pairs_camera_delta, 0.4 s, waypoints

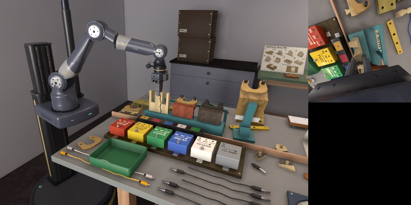R 28 -53 1166, -2 92 39, 44 -34 83, 20. Base. Camera 578, 1 -92 -38

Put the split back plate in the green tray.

position x=-8 y=-17 z=-33 rotation rx=-0.4 ry=-4.7 rz=-2.5 grip=-11 | base forward=+0 left=+0 turn_left=+0.0
